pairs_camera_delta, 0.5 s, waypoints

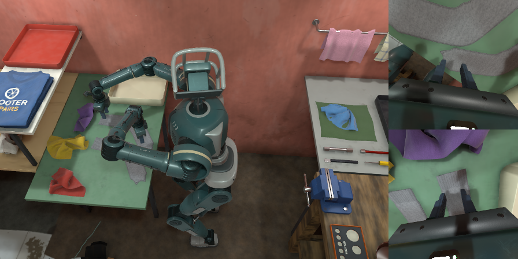R -502 -88 1867, 2 61 79, 14 -78 60, 35. L -279 45 1729, 1 61 79, -39 -73 57, 35. Base. Camera 2274, -1 -61 -79

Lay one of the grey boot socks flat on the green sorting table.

R: position x=-11 y=+13 z=+13 grip=-1 | L: position x=+16 y=+21 z=+37 rotation rx=-0.1 ry=-2.8 rz=-3.6 grip=-1 | base forward=+0 left=+0 turn_left=+0.0
